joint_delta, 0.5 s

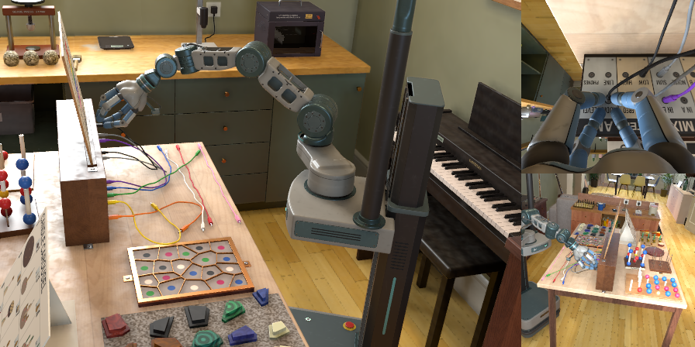R joints 65 -60 48 60 -26 25 -55, 799 -74 142, 67 34 -66, 9 84 53, 20, tips 0 -20 157, 20 0 158, 0 20 158, -20 0 158. Torso joints 554. Base. Camera 37 1670 925, 12 -88 -45, -98 -17 7

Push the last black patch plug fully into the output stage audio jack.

R499503501498498501500489t500505500i495500500m500495500r505500500 B500500500
